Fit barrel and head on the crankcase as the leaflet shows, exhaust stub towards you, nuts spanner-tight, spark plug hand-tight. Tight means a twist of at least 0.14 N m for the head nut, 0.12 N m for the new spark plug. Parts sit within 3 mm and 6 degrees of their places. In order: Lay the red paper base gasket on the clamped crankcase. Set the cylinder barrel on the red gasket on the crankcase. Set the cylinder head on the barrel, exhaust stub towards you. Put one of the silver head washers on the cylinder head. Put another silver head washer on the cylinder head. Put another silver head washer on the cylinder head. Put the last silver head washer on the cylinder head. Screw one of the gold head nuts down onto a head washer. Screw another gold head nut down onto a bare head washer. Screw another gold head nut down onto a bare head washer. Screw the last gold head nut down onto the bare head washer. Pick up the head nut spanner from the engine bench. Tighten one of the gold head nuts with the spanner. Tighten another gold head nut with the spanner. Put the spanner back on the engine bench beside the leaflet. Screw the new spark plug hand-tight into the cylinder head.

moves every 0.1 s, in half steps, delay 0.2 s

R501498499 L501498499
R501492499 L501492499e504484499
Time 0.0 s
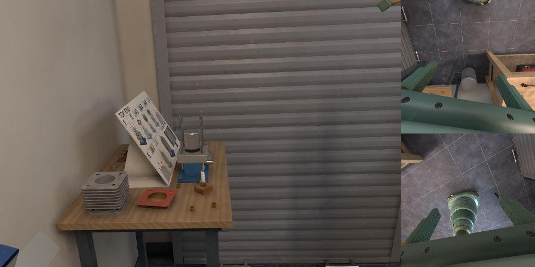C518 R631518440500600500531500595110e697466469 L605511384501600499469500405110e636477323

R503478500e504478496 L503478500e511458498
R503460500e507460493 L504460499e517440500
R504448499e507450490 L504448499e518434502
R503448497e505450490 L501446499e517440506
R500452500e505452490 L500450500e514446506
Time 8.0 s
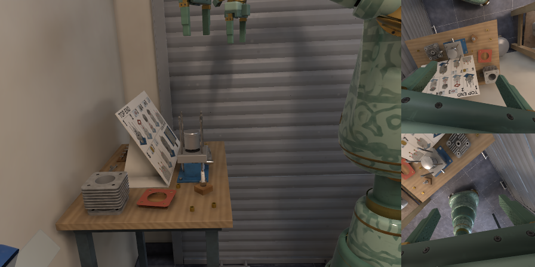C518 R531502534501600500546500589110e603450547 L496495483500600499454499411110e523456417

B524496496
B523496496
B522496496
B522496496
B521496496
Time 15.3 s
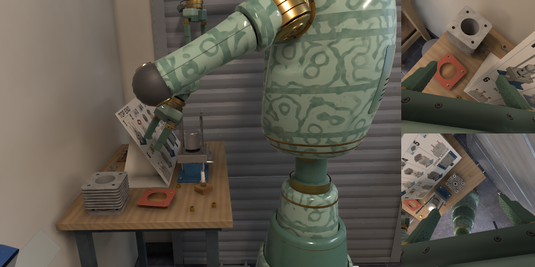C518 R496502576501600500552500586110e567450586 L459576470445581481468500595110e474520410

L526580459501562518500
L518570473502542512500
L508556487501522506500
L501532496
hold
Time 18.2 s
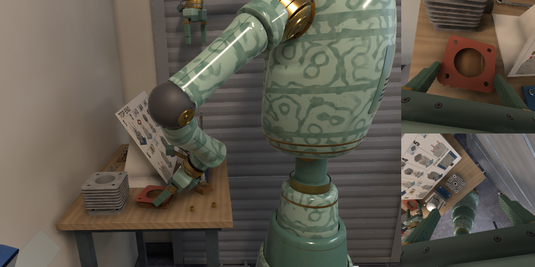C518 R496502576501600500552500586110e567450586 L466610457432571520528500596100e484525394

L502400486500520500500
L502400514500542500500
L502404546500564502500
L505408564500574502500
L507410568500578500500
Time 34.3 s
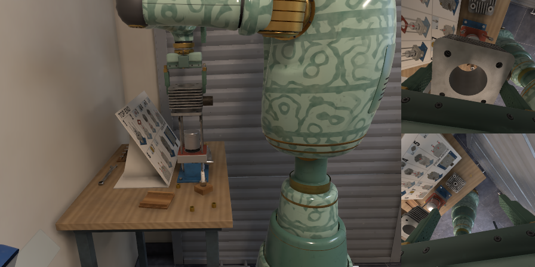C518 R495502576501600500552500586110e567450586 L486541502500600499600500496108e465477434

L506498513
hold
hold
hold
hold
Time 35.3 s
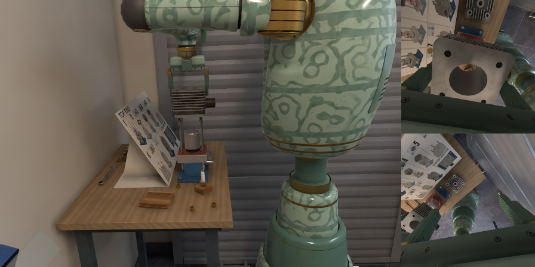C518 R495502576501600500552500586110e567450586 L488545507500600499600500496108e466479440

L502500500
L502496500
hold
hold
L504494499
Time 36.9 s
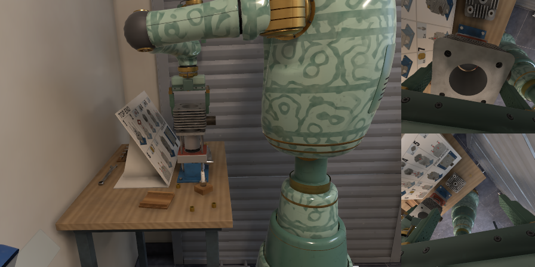C518 R495502576501600500552500586110e567450586 L488561507500600500600500496108e466491440

L502512500
L502518500
L502526500
L502528500
L502528500
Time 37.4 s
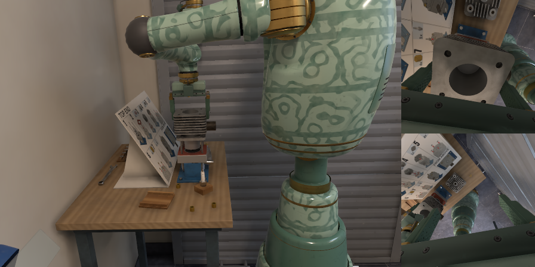C518 R495502576501600500552500586110e567450586 L488566507500600500600500496108e466494441

L502526500
L502522500
L502514500
L502506500
L502502500
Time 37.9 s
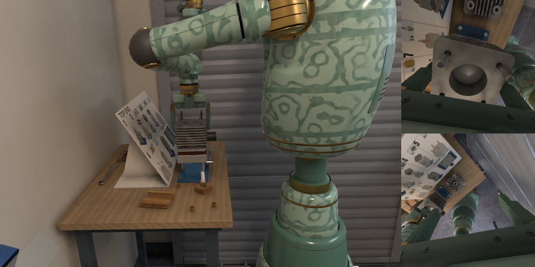C518 R496502576501600500552500586110e567450586 L488576507500600500600500496108e468501441

L502502500
hold
hold
hold
L500492500
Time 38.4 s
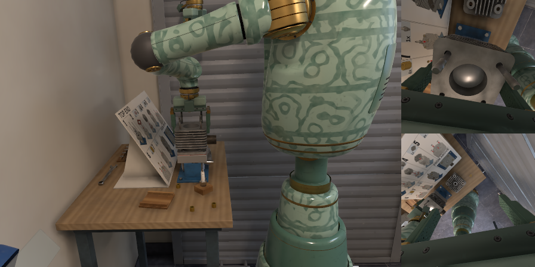C518 R496502576501600500552500586110e567450586 L488578507500600500600500496108e468502441

hold
hold
hold
L502490500
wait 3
R503514493500504500500 L502498500500500500510
R500534490500510500500 L502496500
R500556486500518500500 L502484498
R497574480500522500500 L499468496500498500500
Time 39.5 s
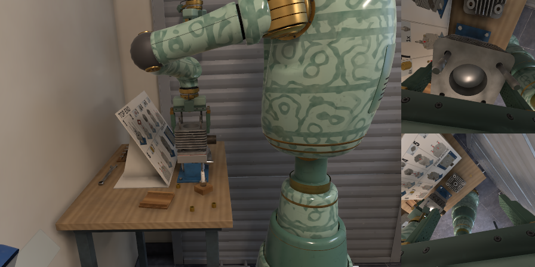C518 R496504576501600500553500585110e567451586 L488578507500600500600500496110e468502441

R496590474500526500500 L490456489498486500500
R497602470500530500500 L477450482498470498500
R497608470500532502500 L455454471496448499500
R495610468500532502500 L445466460494432499500
R495610468500532500500 L440472457493424497500
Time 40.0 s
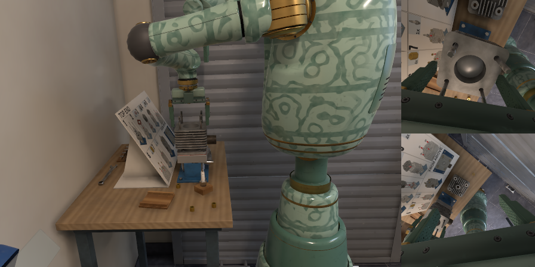C518 R495525570501600500570499571110e564462589 L486569506500600499600500507110e466496439

R497608470500532500500 L443472459493422497500
R497606470500532502500 L443470461493422495500
R497610470500534502500 L443470459495422495500
R497610470500534502500 L443472459495422495500
R497608470500532502500 L443472459495422495500
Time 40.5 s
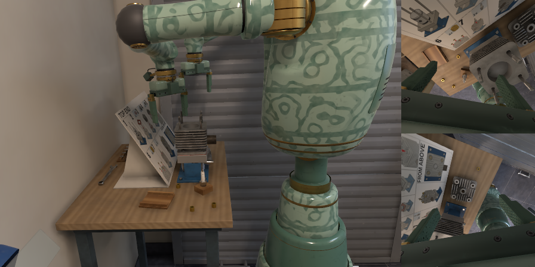C518 R494555562501600500588499547110e558479588 L470561495505600495572500570110e464487428

R497608470500532502500 L443470461497424494500e502470465
R497608472500532500500 L443470463499424494500
R498604474500530500500 L441470463499424494500
R498596476500526502500 L441472461499424492500
R498576486500516502500 L441472463501424494500
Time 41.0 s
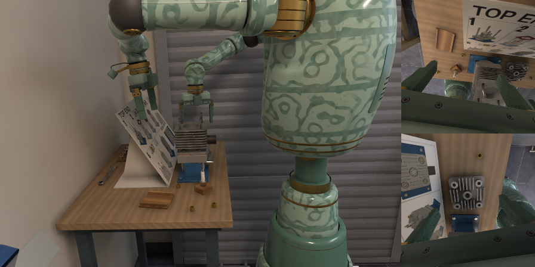C518 R493585554501600500598499518110e552499581 L455553485513599499507500600110e465480417

R499556494500508502500 L441472463503422493500
R500528498 L439480463503424495500
L437488462503424495500e504490477
L435494462505424495500
L433498462506422497500
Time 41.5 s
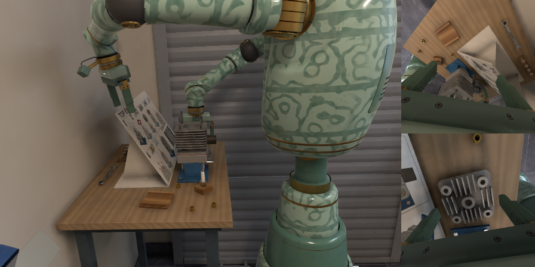C518 R492604550500600500600500504110e550512573 L438546474516598511438501578110e466477408

L435500462506426497500
L442498465504434499500
L455498471504448499500
L468498481502464500500
L484500490502482500500
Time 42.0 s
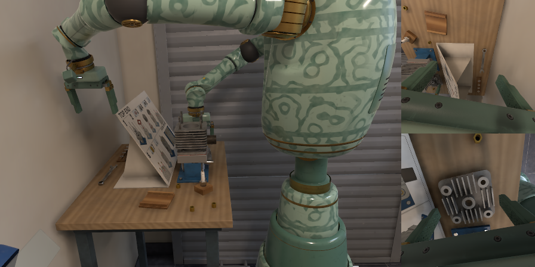C518 R492604550500600500600500505110e550512574 L421546464506597524402501521110e468477402

hold
L500500500500500502500
hold
L502498500
R500502500
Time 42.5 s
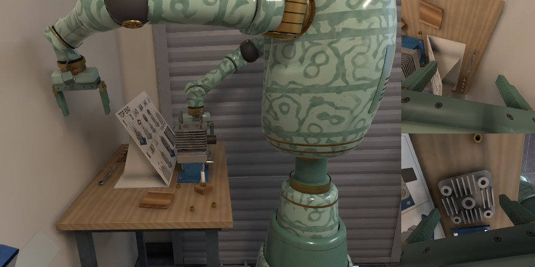C518 R492604550500600500600500505110e550512574 L416546462502597526400501504110e468478401

R501516496
R503528491
R501528494
R502524498
R500520500
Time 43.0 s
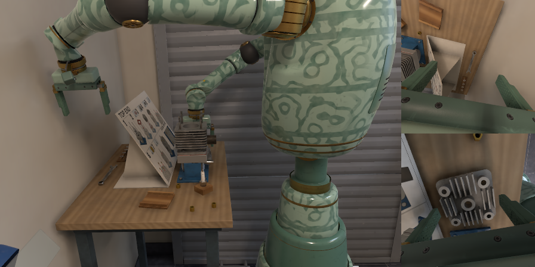C518 R492607549500600500600500505110e550514572 L416546462502597526400501504110e468478401

R502518500
R502510500
hold
hold
R500500500
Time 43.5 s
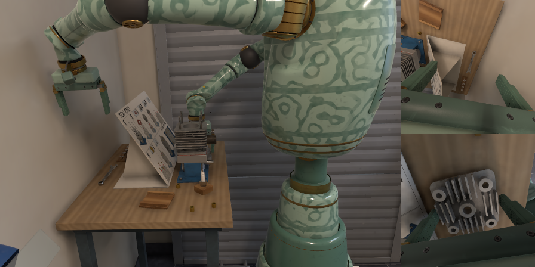C518 R492612549500600500600500505110e550517569 L416546462502597526400501504110e468478401

hold
R500500500500500500460
R500498500500500500460
R502498500500500500460
R502498500500500498490
R500490500500500500490
R500478500500500500490
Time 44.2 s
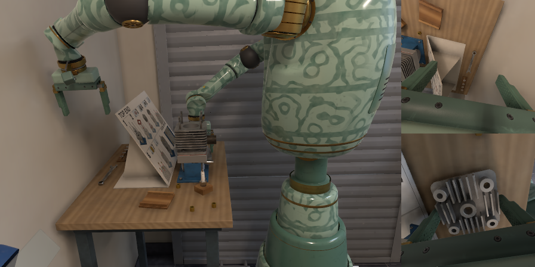C518 R492612549500600500600500505104e550518569 L416546462502597526400501504110e468478401

R500456500500496500500
R501438494500490500500
R498416488500476500500
R495394481500460500500
R494382475500448500500
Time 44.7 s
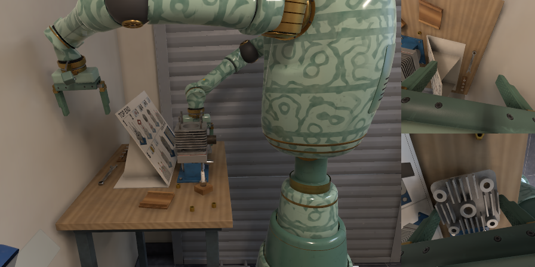C518 R492603548500600500599500510104e550512573 L416546462502597526400501504110e468478401

R493378471500442498500
R493378471500442498500e491426508
R493376469498440500500e495428505 Le496492503
R492380463498438500500e491424493
R488382449500434500500 L502496500500500500500
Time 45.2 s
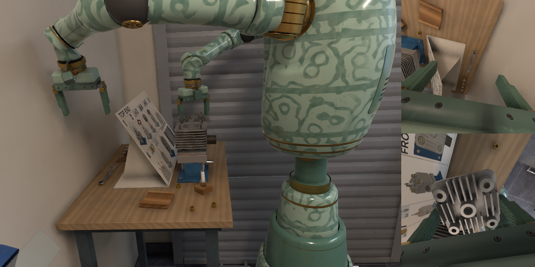C518 R491572542500600500582500557104e547492578 L416546462502597526400501504110e468478401

R484406428500432500500 L502500498
R478434402500430500500
R474464393500436500500
R474486393500444500500
R482504414498456500500
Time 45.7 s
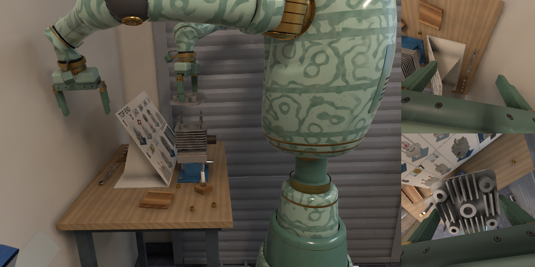C518 R486548523501600500533500595104e542475570 L416546462502597526400501504110e468477401

R488518441498472502500
R495520470500486502500
R498510490
hold
hold
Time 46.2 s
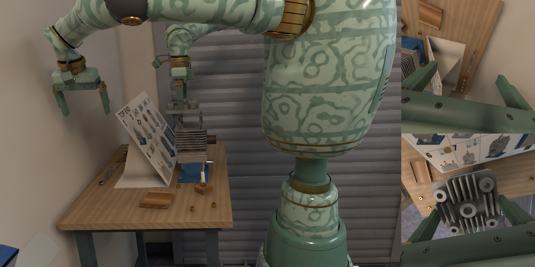C518 R482552506501600500504500600104e534477554 L416546462502597526400501504110e468477401

hold
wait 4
R519498503
R532502507498502500500
R532506507
R525506504
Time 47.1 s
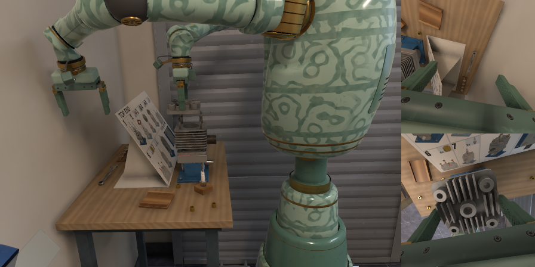C518 R484552507500600500504500600104e534477555 L416546462502597526400501504110e468477401

R514504502
hold
hold
hold
hold
R502500498
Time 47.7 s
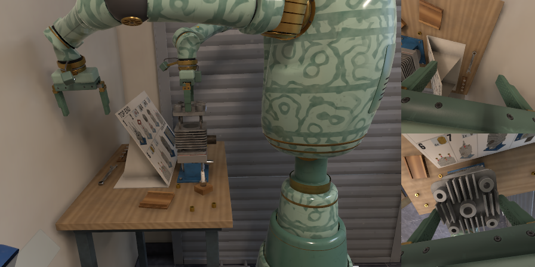C518 R488554508500600499505501600104e536477559 L416546462502597526400501504110e468477401

R502504498
R502506500
R500506500
R500506500
R500508502
R500508500
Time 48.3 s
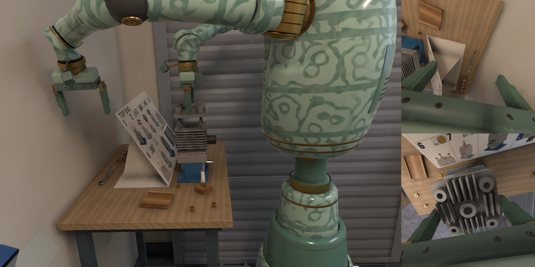C518 R488556508500600499505501600104e535479559 L416546462502597526400501504110e468477401

R502508500
R502506500
R500506502
R500508502
R500508502
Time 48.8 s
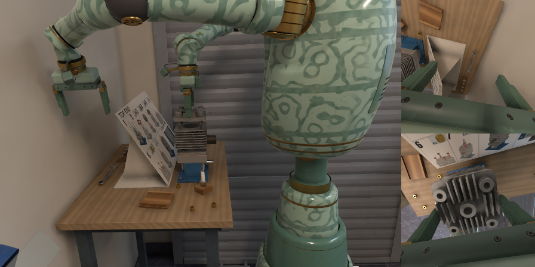C518 R488559507500600499505501600104e535480558 L416546462502597526400501504110e468477401

R500508502
R500506502
R500506500
R500508500
R500508502
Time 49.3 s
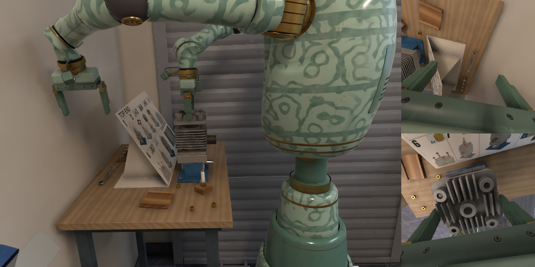C518 R488562507500600499504501600104e535482558 L416546462502597526400501504110e468477401

R500506502
R500506502
R500508502
R500508502
R500508500
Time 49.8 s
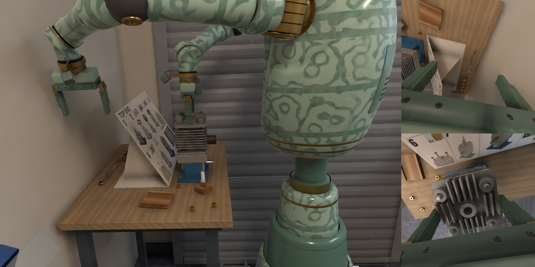C518 R488565507500600499505501600104e535484558 L416546462502597526400501504110e468477401

hold
hold
hold
R500496500500500500500
hold
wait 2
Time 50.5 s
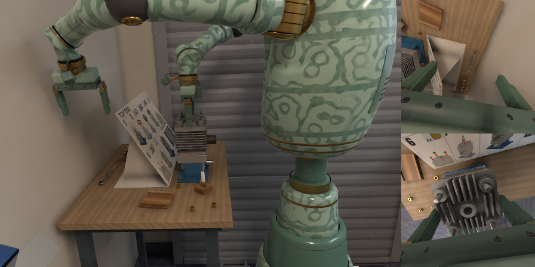C518 R488567507501600499504501600104e535485557 L416546462502597526400501504110e468477401

R502496500500500500500
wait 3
R500498500500500500510
hold
R502496500
R502482500
R502466500498502502500
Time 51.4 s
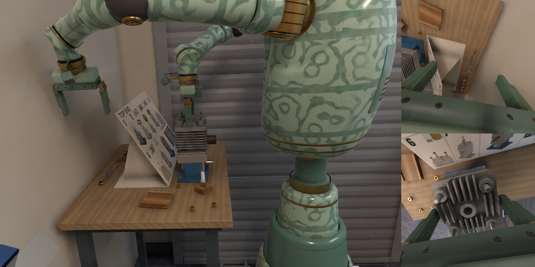C518 R488566508500600499504501600110e534485557 L416546462502597526400501504110e468476401

R502456500
R502458502500500500500
R502476500
hold
hold
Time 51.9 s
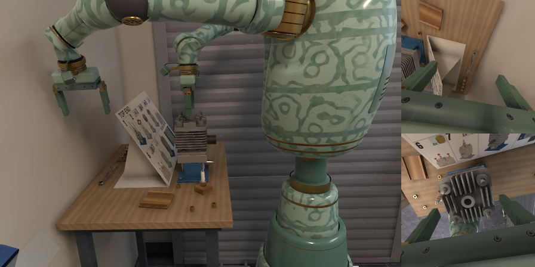C518 R488558508500600499505501600110e535480559 L416546462502597526400501504110e468477401

hold
R502496500 L502496500
R502488500e502482498 L502488500e501510496
R500472500e503460493 L502472500e505510491
R500456500e504444489 L502456500e505502493
R502448500e505440491 L502448500e506492497
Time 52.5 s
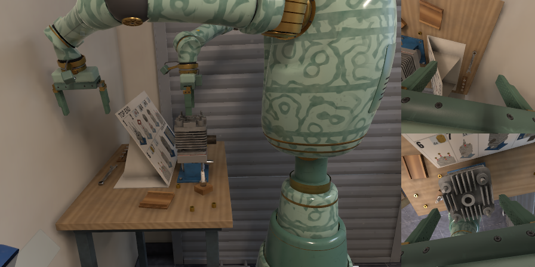C518 R489557508500600499505501600110e535478558 L416545462502597526400501504110e468477401

R502446500e505440493 L502446500e506484499
R500448500e505442493 L500448502e504480501
R500460500e503456493 L500460500e503482504
R502466500e503462495 L500468500e503484504
R502468500e503464495 L500468500e503484504
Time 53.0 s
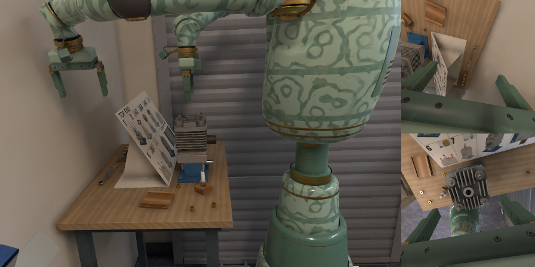C518 R488543508500600499505501600110e537462556 L416531462502597526400501504110e469475400

R500470500e501464496 L502468500e505488503
R500478500e501468494 L502478500e505492505
Le503500504
hold
L500500500
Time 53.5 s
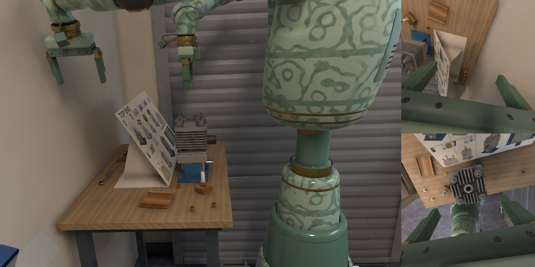C518 R488535508500600499505501600110e537452554 L416523462502597526400501504110e470471401

hold
hold
B500500501
B501498505
B502496513
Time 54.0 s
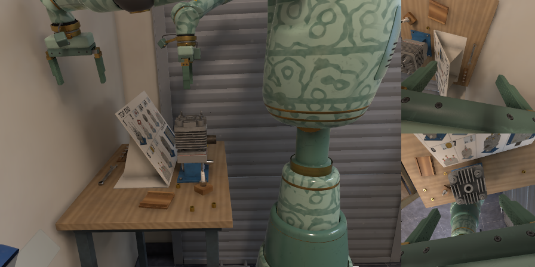C518 R488535508500600499505501600110e537452554 L416524462502597526400501504110e470471402

B503494522
B505492531
R502498500 B506490539
B507488546
B508486553
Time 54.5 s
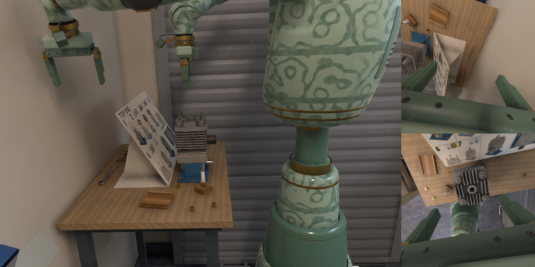C518 R486535504500600499499501600110e532452554 L417523454500597526400501498110e475471397

B509485560
B510483565
B511482570
B512481574
B513480578
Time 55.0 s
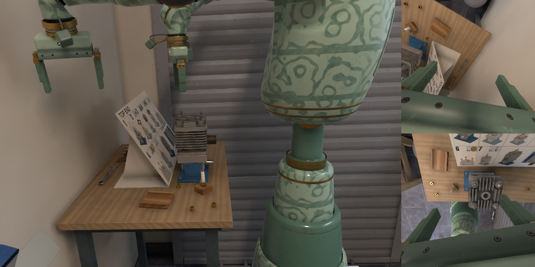C518 R481535493500600499478501598110e516452551 L424523429495597525403501477110e493471386

B513479581
B513478583
B514478584
B514479582
B513479581
